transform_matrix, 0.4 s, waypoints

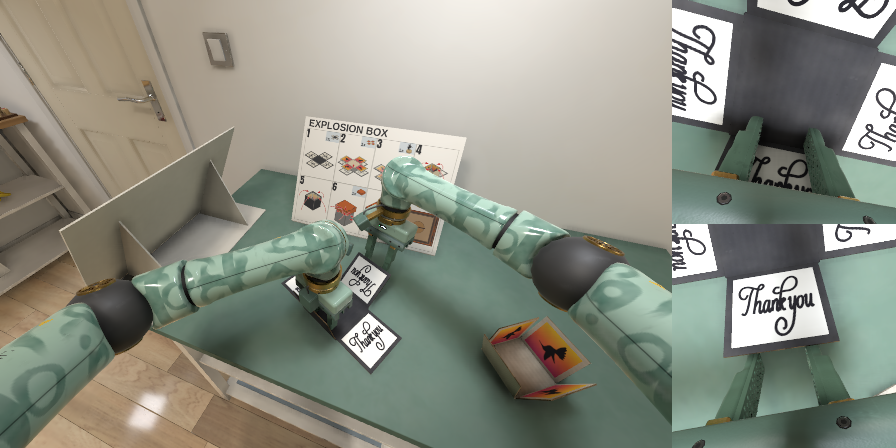R 581 -102 853, -13 14 -98, 67 74 2, 40. L 464 22 814, -1 1 -100, -72 -69 0, 41. Base. Camera 170 -1 1327, 75 -1 -66, -1 -100 0
right matrix: -0.728 0.674 -0.128 0.581 0.659 0.739 0.143 -0.102 0.190 0.020 -0.982 0.853; gripper: 0.040
left matrix: 0.694 -0.720 -0.007 0.464 -0.720 -0.694 0.009 0.022 -0.012 -0.001 -1.000 0.814; gripper: 0.041
base: 0.000 0.000 0.000

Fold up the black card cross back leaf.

right matrix: -0.691 0.710 -0.138 0.555 0.693 0.704 0.154 -0.073 0.207 0.011 -0.978 0.876
left matrix: 0.696 -0.718 -0.008 0.465 -0.718 -0.696 0.006 0.021 -0.010 0.001 -1.000 0.804
